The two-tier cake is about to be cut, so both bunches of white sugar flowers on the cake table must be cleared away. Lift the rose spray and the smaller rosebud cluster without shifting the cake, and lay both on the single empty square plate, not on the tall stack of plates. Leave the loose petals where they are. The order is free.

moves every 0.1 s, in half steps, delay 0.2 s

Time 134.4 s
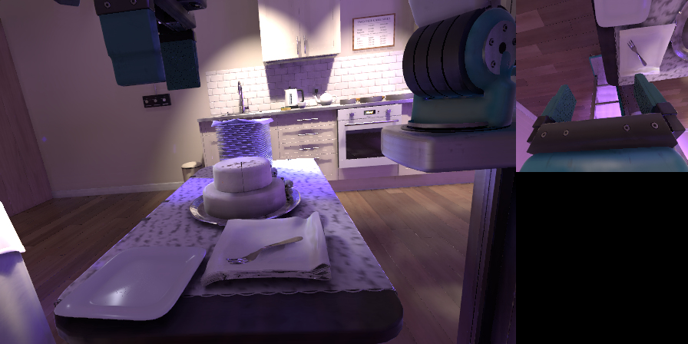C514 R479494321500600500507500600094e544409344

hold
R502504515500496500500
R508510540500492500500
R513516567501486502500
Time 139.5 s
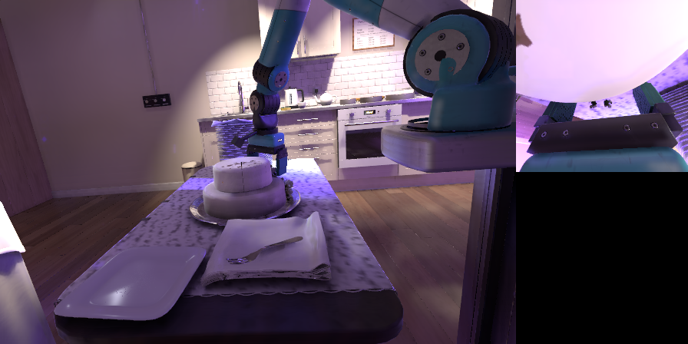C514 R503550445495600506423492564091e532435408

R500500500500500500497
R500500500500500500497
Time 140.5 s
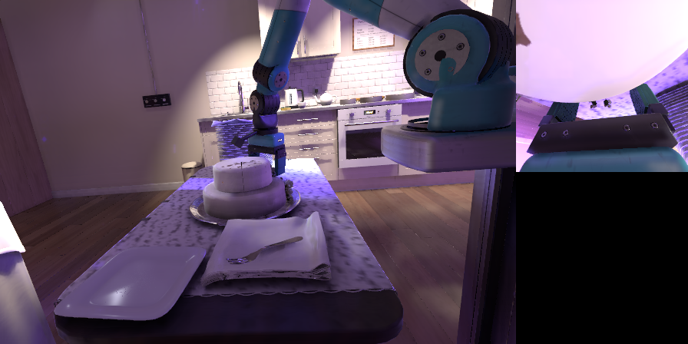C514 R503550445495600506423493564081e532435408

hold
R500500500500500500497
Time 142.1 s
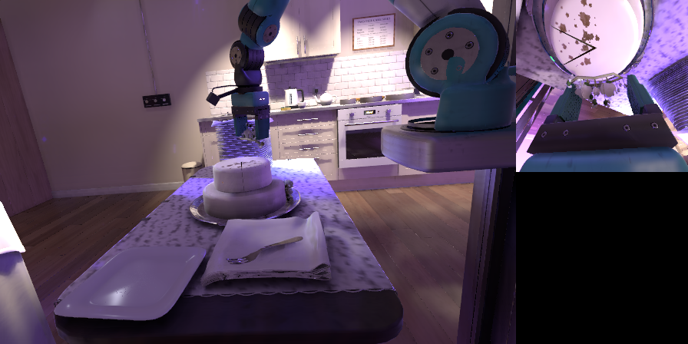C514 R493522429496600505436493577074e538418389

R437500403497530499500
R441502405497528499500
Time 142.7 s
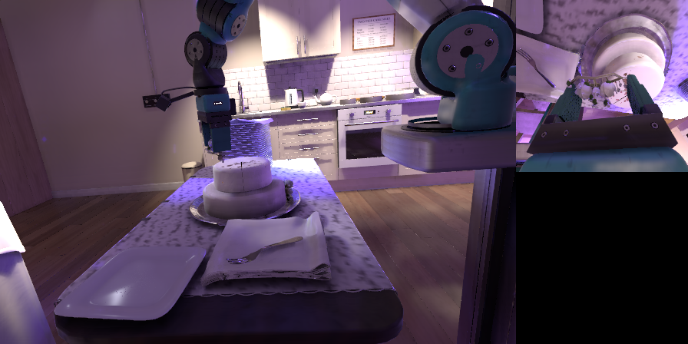C514 R473523396498600504466496594074e526419373

R440524408497528499500
R440528408497528499500
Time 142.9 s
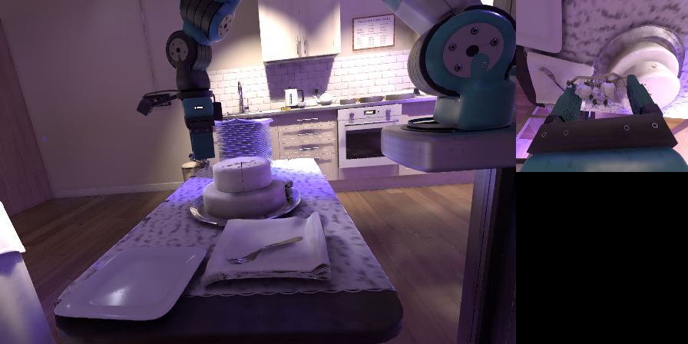C514 R468524388498600503474497597074e524420371

R441530409497528499500
R441532409498528501500
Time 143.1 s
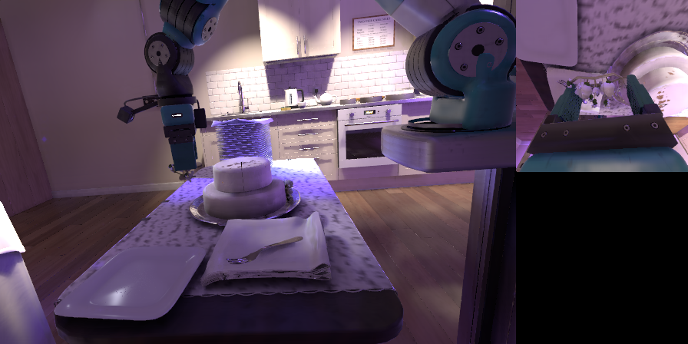C514 R460528376499600502487498599074e517425365

R442534411498528501500
R445538412497526499500
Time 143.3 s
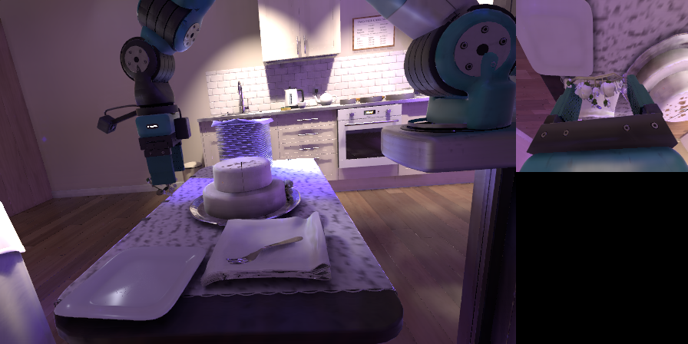C514 R456530369500600502494498600074e514426363

R451550422497524499500
R459564438498520501500
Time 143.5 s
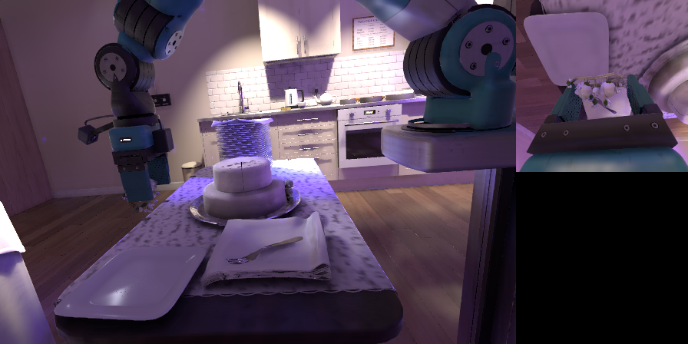C514 R450534360500600502504499600074e509431358

R474568462498512501500
R487562480498506501500
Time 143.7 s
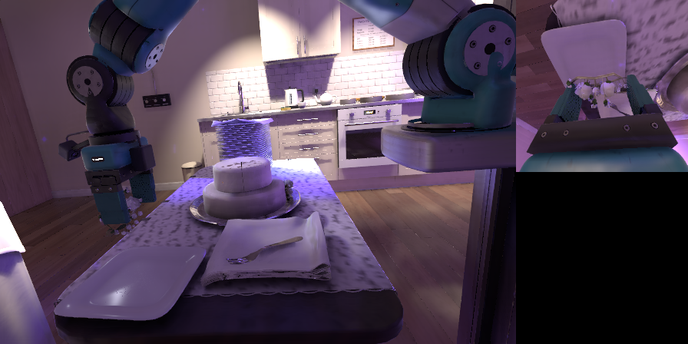C514 R445540352501600501513499599074e504437354

R496542493
R499518498
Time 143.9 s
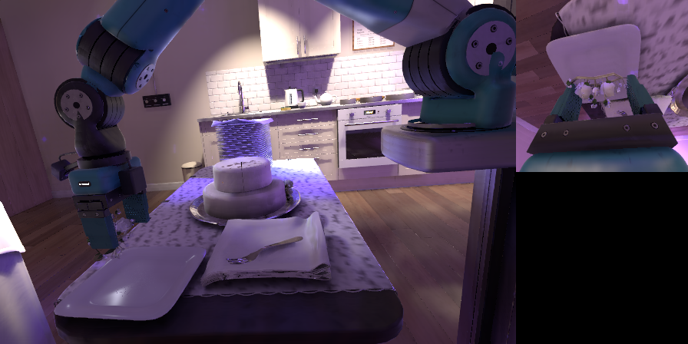C514 R443547348500600500517500599074e500443351

R501502502
hold
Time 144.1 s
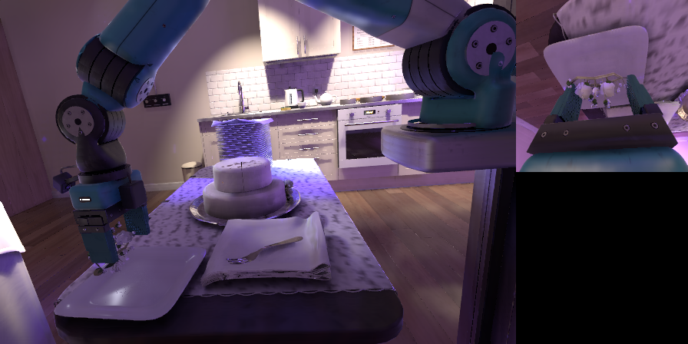C514 R442551347500600500517500599074e498446351

hold
hold
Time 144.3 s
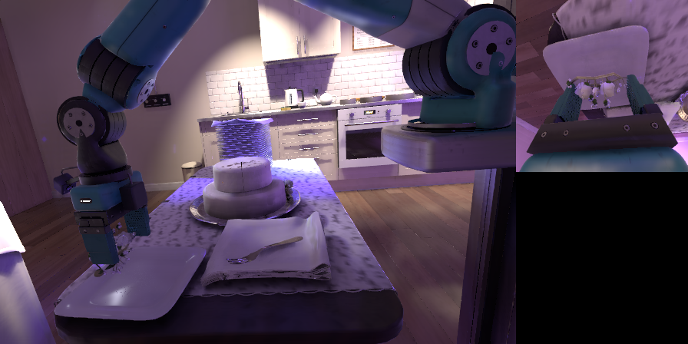C514 R442551348500600500517500599074e498446351

R500516500
R500530500
R500538500
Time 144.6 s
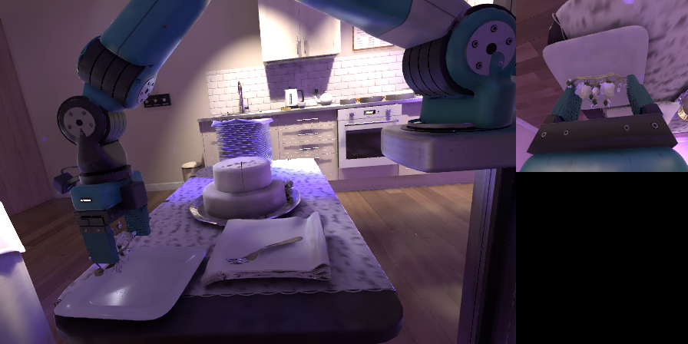C514 R442551348500600500517500599074e498446351

R500532500
R500528500
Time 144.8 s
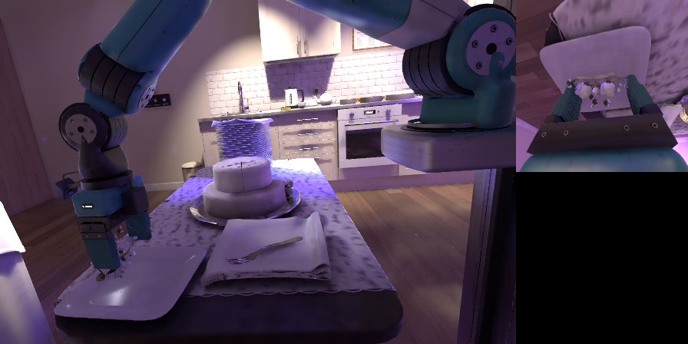C514 R442554348500600500517500599074e497448351

R500520500
R500514500
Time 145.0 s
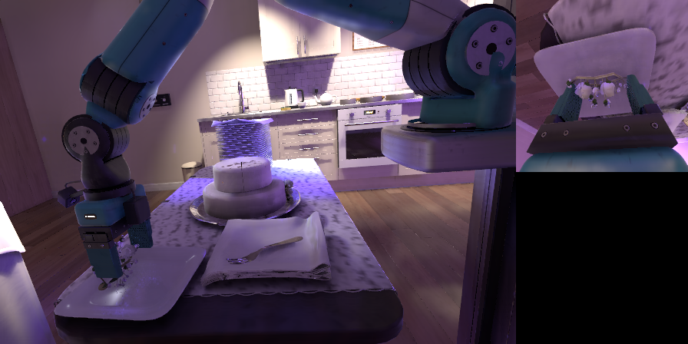C514 R442558348500600500517500599074e496450351

R500506500500500500521
hold
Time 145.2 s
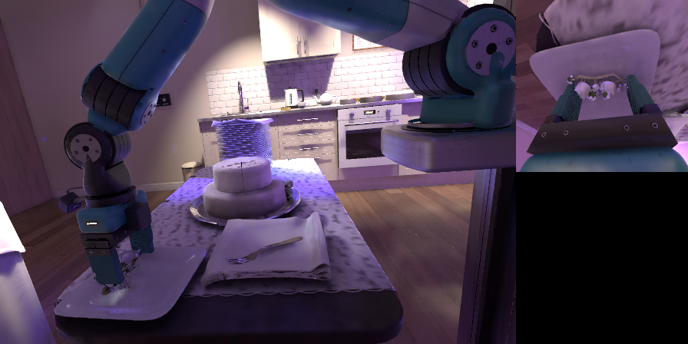C514 R442560348500600500517500599074e495452351

hold
hold
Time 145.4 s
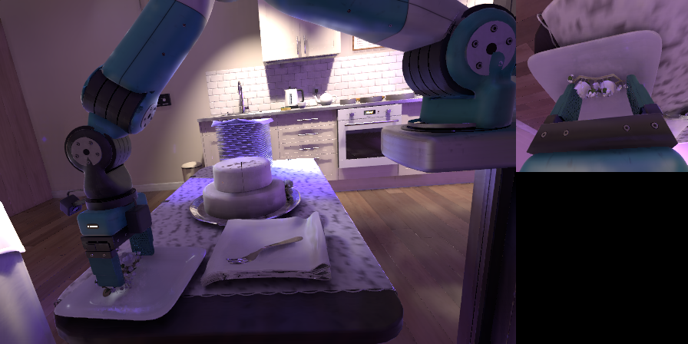C514 R442561348500600500517500599092e494453351

hold
hold
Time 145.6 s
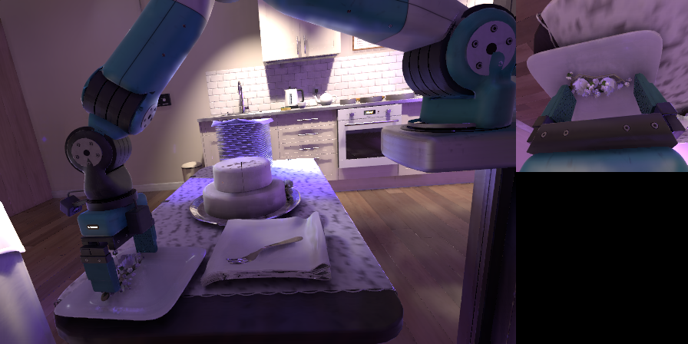C514 R442561348500600500517500599094e494453351

R500480500
R500458500
R500436500
R504424502
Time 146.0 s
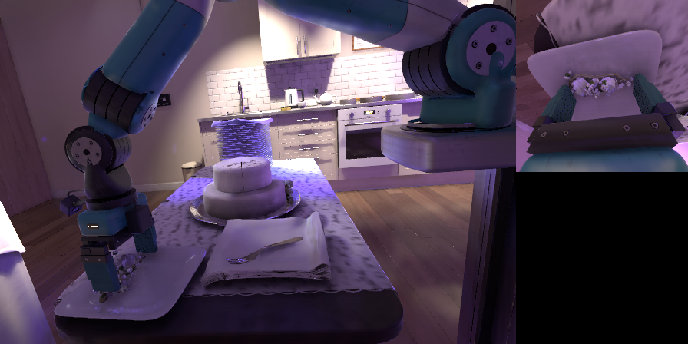C514 R442559348500600500517500599094e495452351

R518416517
R536418534500498500500
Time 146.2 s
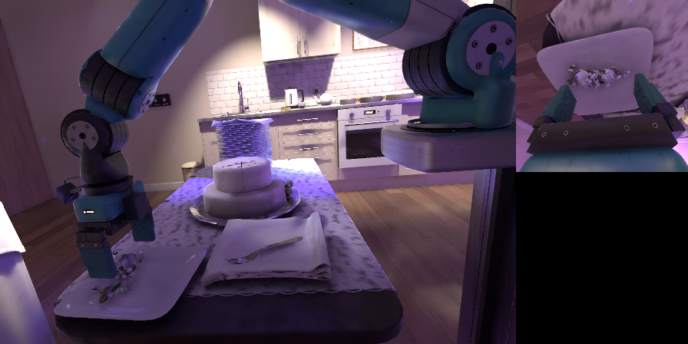C514 R442553348500600500517500599094e497448351

R555442555500496500500
R569468570500496500500
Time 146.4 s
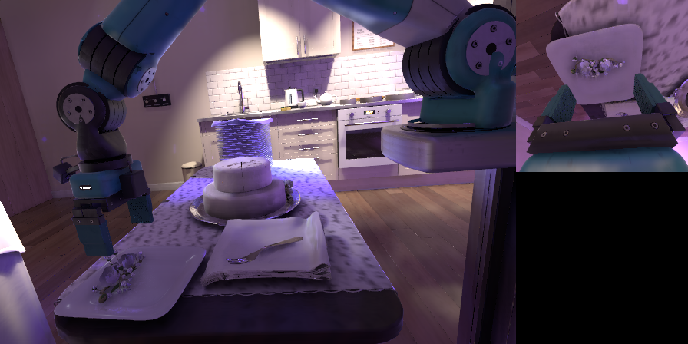C514 R445542350500600500517500599094e504437353

R577482579500496500500
R576484577501494497500
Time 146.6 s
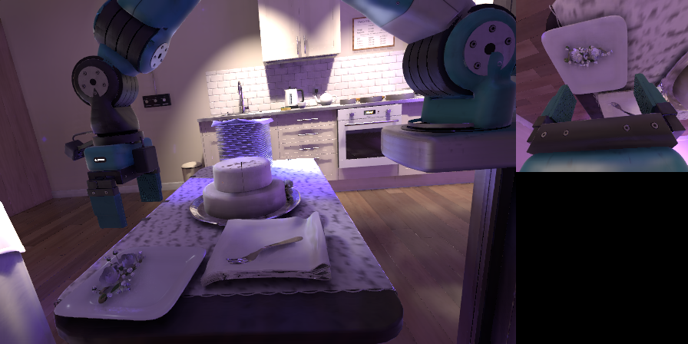C514 R449537354499600500516500599094e506434355

R578486576501494497500
R579486578500496500497
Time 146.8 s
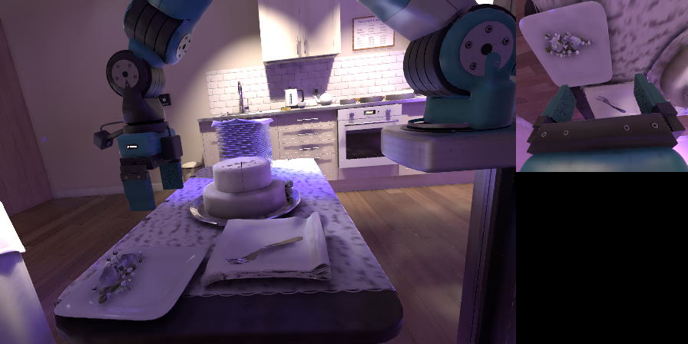C514 R457536363499600500514500599094e511429359

R579488578500496500500
R577488579502494499500
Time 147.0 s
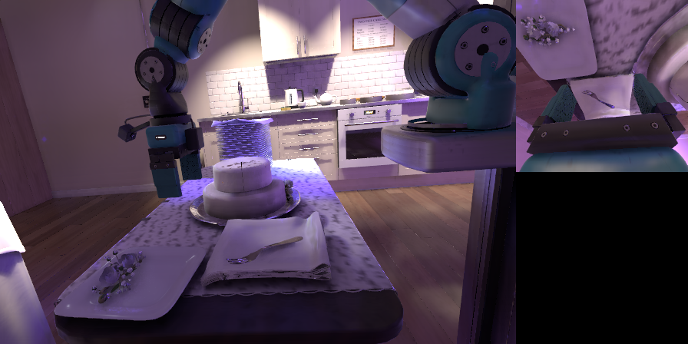C514 R465534371500600500512500599094e516425363

R575490576
R575492576500496500500
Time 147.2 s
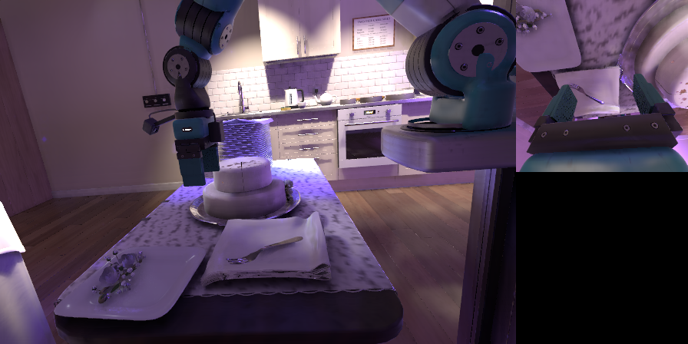C514 R473533379499600500511500599091e521422368

R580496580500496500500
R579496578500494500500
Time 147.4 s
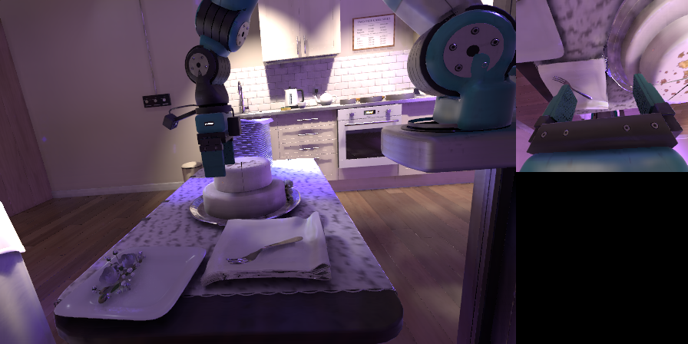C514 R483531389500600500508500600091e528418374

R578498576
R577498579502496499497
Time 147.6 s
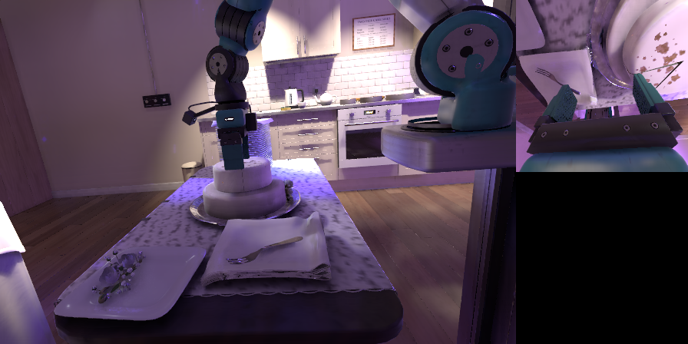C514 R491531397499600500506500600091e532417378

R579500578502496499500
R578502576502494499500
